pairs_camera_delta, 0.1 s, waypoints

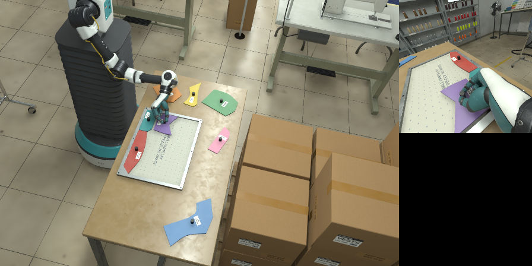R -183 -64 1927, 29 94 15, -87 33 -36, 3, tips 15 32 124, 16 58 126, 6 44 69, -9 40 62, -20 38 54. Base. Camera 1517, 8 -62 -78

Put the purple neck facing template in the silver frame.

position x=-3 y=-1 z=+3 rotation rx=+0.3 ry=+0.3 rz=-0.3 grip=-3 thumb thumb_x=+1 thumb_y=+13 thumb_z=-4 index index_x=+2 index_y=-14 index_z=-5 middle middle_x=+0 middle_y=+0 middle_z=+0 ring ring_x=+0 ring_y=+0 ring_z=+0 little little_x=+1 little_y=+0 little_z=+0 | base forward=+0 left=+1 turn_left=+0.0
